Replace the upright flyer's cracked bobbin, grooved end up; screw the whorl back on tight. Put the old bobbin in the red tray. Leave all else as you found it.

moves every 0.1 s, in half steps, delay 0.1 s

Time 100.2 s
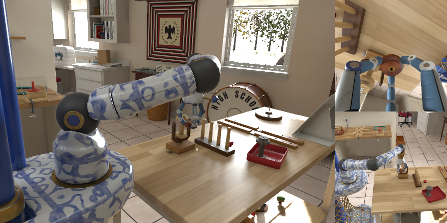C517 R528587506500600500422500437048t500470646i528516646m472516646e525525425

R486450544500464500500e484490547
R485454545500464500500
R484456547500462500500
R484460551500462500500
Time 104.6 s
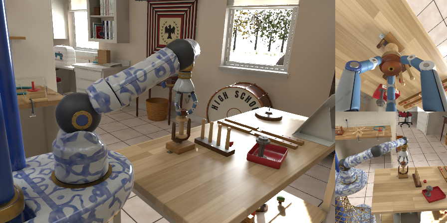C517 R520583531500600499562501578047t500469646i528515646m472516646e511515450

R502498504503612499500e487480501
R502498504501612498500i468483482m532483483
R502498504500612500500
R503498502501612498500e486484503
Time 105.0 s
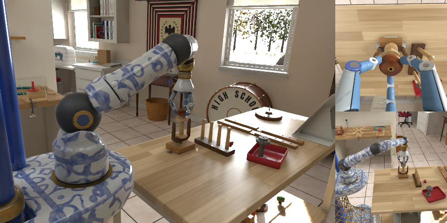C517 R520583531500600499600500509047t500469646i527516646m471515646e508511451

R503498502503612499500
R503498502503612499500
R501498503501612498500e481482507
R501498503500612500500
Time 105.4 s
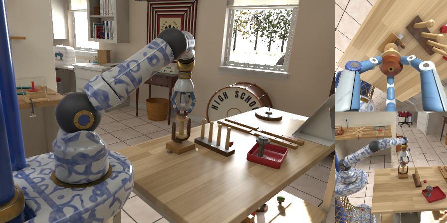C517 R520583531499600500575500434047t500469646i527516646m471515646e504508452

R501498503500612500500
R501498503501604498500e481486507
R501498503501568498500
Rt500525489i469480482m533482482
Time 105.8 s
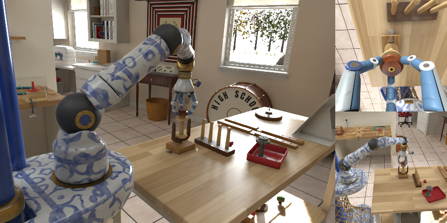C517 R520583531500600500517500401047t500470646i527517646m471517646e501505454

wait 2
Rt500513495i483489493m518490493
Rt500501500i499500500m500500501
R502498501500496500500t500499500i500501500m499500500
R502498501500494500500t500498500i501500500m499500500
Rt500498500i501500500m499500500
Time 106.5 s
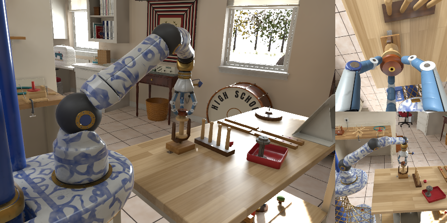C517 R520583531500600500506500400051t500469646i529518647m470518647e500504454

R500500500500488500500t500497500i502500500m499501500
R500500500500452500500t500491500i508503500m494504500
R500500500500414500500t500491500m492504499
R501500498501394498500m495503500e521514490
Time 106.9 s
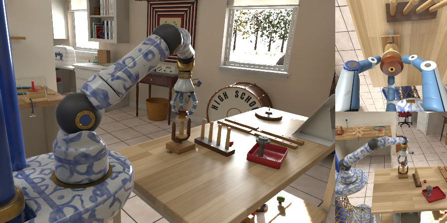C517 R520583531500600500521500402057t500464646i531519647m467519647e501505454

R498500499501390498500m499500500
R501500498500388500500
R500500500498388499500e519520496
R501500498498390499500
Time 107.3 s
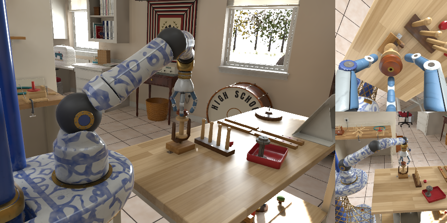C517 R520583531500600500578500437069t500458646i537521647m463522647e504507452

R501502498500390500500
R500500500500388500500e517520496
R500500500498388499500
R500500500498390499500
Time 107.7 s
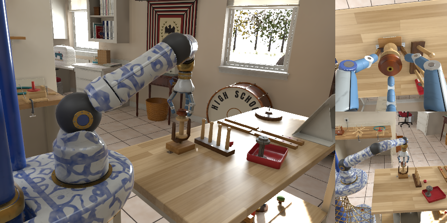C517 R520583531500600500599500512069t500458646i537521647m463521647e508511451

R498500499500390500500e515520498
R499500497499388502500
R501502498500388500500
R500502500498390499500e512522500
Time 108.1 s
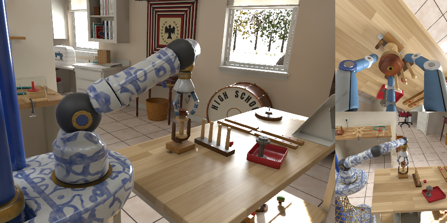C517 R520583531500600500560500580069t500458646i537521647m463521647e511515450

R500500500498390499500
R501500498500388500500
R498500499500388500500e509516496
R498500499500390500500
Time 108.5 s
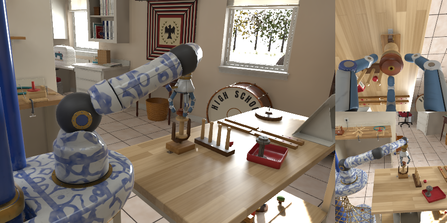C517 R520583531500600500474500597069t500458646i537521647m463521647e513519449

R500500500498390499500e509520501
R500500500500388500500
R500502500500388500500
R500500500500388500500e506516499
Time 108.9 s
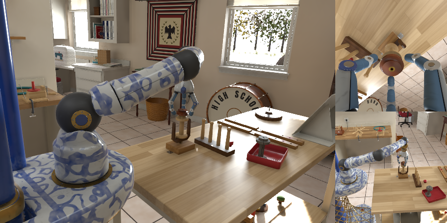C517 R520583531500600500413500549069t500458646i537521647m463521647e515523449

R498500499498390499500
R499500497500390500500e507516497
R500500500500388500500
R501500498500388500500e506518502
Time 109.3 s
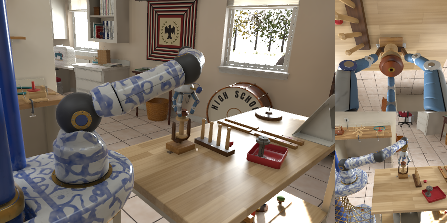C517 R520583531500600500404500472069t500458646i537521647m463521647e516526449

R500500500501390498500
R498500499500390500500
R500500500500396500500e503512502
R500500500500434500500
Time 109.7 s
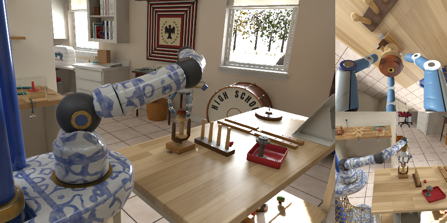C517 R520583531500600500454500411069t500458646i537521647m463521647e517528449

R501500498500474500500
hold
hold
Rt500502500i498499500m503499500
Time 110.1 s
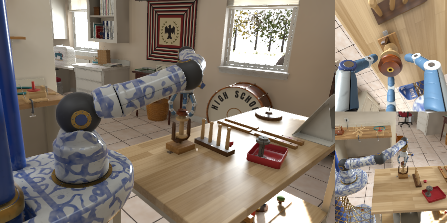C517 R520583531500600500482500402069t500458646i537521647m463521647e517530449

R500500500500502500500t500508500i493496500m507496500
R500500500500504500500t500512500i490494500m511494500
R500500500500504500500t500512500i490494500m511494500
R500498500500504500500t500502500i489494500m510494500
R500500500500510500500t500505498i495497498m507495497
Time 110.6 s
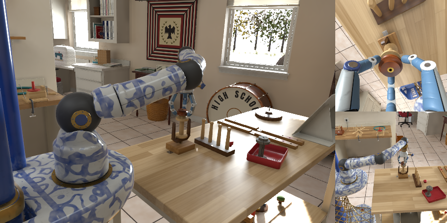C517 R520583531500600500480500402053t500466647i529517647m470518647e517529450

R500500500500546500500t500516494i482490492m520487491
R500500500500586500500t500527489i471484483m530481482e498494499
R500498500501608498500t500528488i468483482m533479480
R500498500501612498500
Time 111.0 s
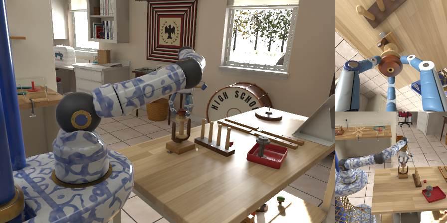C517 R520584531500600500450500413050t500467646i528516646m472518647e517528449

R502498501500612500500m531478481e494486501
R502498501500610500500m531477481
R502496501500612500500e496488500
R502496501500612500500
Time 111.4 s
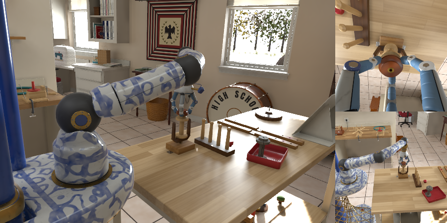C517 R520584531500600500403500475049t500468646i527516646m473519646e516526449

R503496499500612500500
R503496499501612498500m530476481e493484500
R503496499501612498500
R503496499500612500500
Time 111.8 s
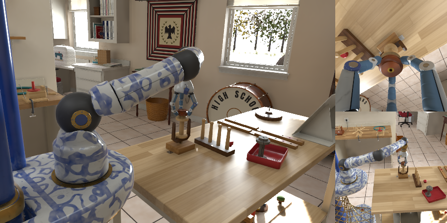C517 R520584531500600500410500544049t500468646i527516646m473519646e515522449

R504496500500610500500e492484502
R504496500500612500500m530475481
R503496499500612500500e493486500
R503496499500612500500
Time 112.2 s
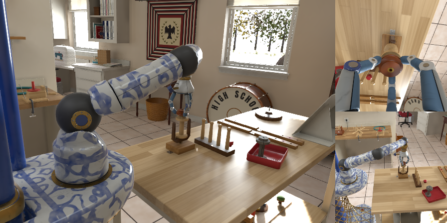C517 R520584531500600500478500598049t500467646i527516646m473518646e513519450

R504496498501612498500
R504496498501612498500e488480500
R504496498500610500500m529474481
R504496498502610501500
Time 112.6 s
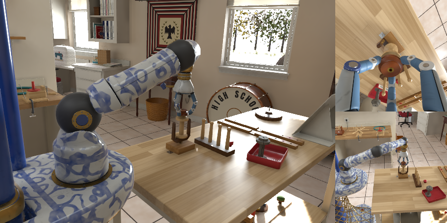C517 R520584531500600500556500583049t500467646i527516646m473518646e511515450

R501494498500612500500e487480501
R502494497500612500500
R501494498500612500500
R499494497501612498500e485480502
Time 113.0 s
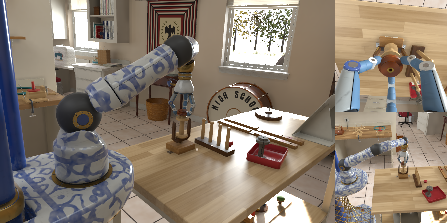C517 R520584531500600500598501518049t500467646i527516646m472517646e508512451

R499494497501612498500
R499494497502612501500
R498494499502612501500e482480505
R498494499500610500500
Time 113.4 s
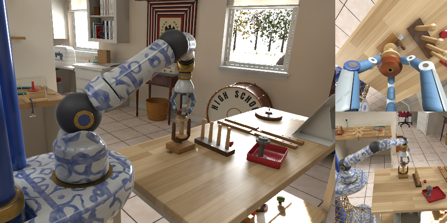C517 R521584531500600500581500442049t500466646i526516646m472517647e505508452

R497494501500610500500i471483483
R497494501501604498500e482484505
R497494501503566499500
R498494503500526500500
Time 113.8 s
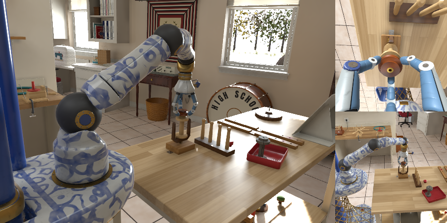C517 R521584530500600500525500403049t500467646i526516646m471517647e501505453

R498494503500504500500
Ri472482484
Rt500521492i478486489m524480487
Rt500507498i492495497m509493497
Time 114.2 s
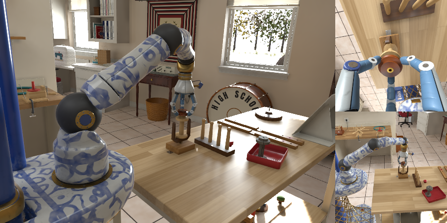C517 R521584530500600500504500400049t500467646i526516646m471517647e501504453

R498494503501496498500t500499500i500501500m500500501
R498494503501494498500i501501500m499500500
R497496501500494500500t500498500i501500500m499500500
Rt500498500i501500500m499500499
R500500500500488500500t500494500i505502499m495502499
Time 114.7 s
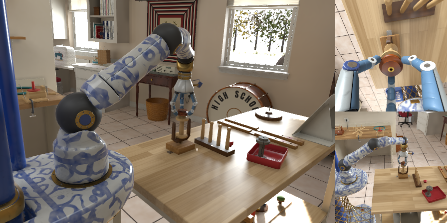C517 R520584531500600500507500400054t500465646i529519647m469519647e501504453

R500500500500452500500t500493500i509503499m493503499
R500500500500414500500i508503500m495503500
R501500498500394500500i505502500e520516491
R501500498500390500500
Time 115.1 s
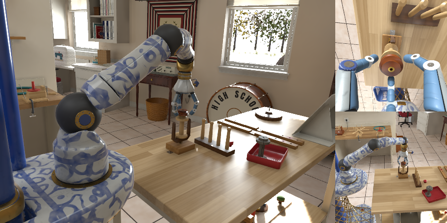C517 R520584531500600500529500404065t500459646i534520646m464520646e502505453

R501500498500390500500e521520492
R500500500498388499500t500500501
R500500500500388500500
R500500500500390500500e518520495
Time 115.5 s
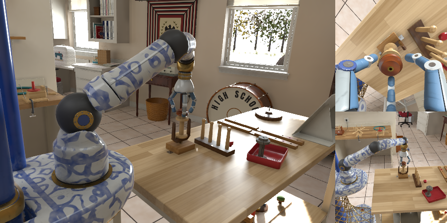C517 R520584531500600500593500463070t500457646i537522646m463522647e506509451

R501500498500390500500
R500500500498390499500
R498500499498388499500e515520498
R500500500500388500500
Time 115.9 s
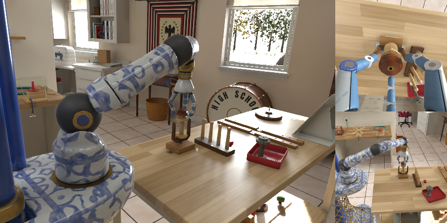C517 R520584531500600500595500532070t500458647i537522646m463522647e509512450

R501500498500390500500
R500500500500390500500e511520498
R500500500498390499500
R500500500498390499500e512522500
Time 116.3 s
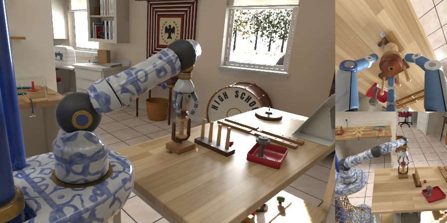C517 R520584531500600500534500594070t500458647i537522646m463522647e512516449

R498500499500390500500
R500500500500388500500
R500500500498388499500e507520500
R500500500498388499500
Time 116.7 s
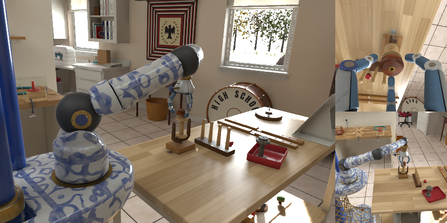C517 R520584531500600501456499590070t500458647i537522646m463522647e514520449

R500500500500390500500
R498500499500390500500e507516500
R498500499500388500500
R500500500500390500500
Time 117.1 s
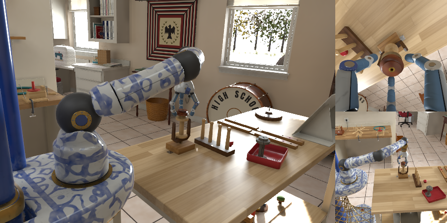C517 R520584531500600500408500540070t500458647i537522646m463522647e515524449

R500500500500390500500e506516502
R500500500500388500500
R501500498500388500500e506518502
R500500500501390498500
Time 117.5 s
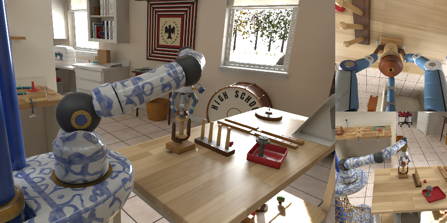C517 R520584531499600500412500453070t500458647i537522646m463522647e517527449

R500500500500388500500
R500500500500396500500e503512502
R498500499500434500500m500499500
R500500500501474498500
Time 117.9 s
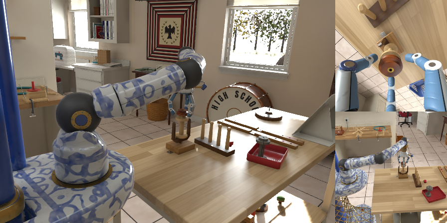C517 R520584531500600500463500407070t500458647i537522646m463522647e517529449

hold
hold
R501500498500502500500t500503500i498499501m503499500
R501498498500504500500t500509500i493496501m508496500
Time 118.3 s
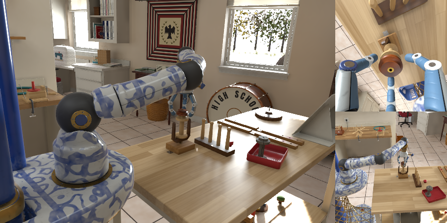C517 R520584531500600500482500402070t500458647i537522646m463521647e518530449

R500498500t500513500i490494501m511494500
R500500500500504500500t500513500i489494500m511494500
Rt500505500i489493500m510494500
R499500497499510502500t500506497i494496497m507495497
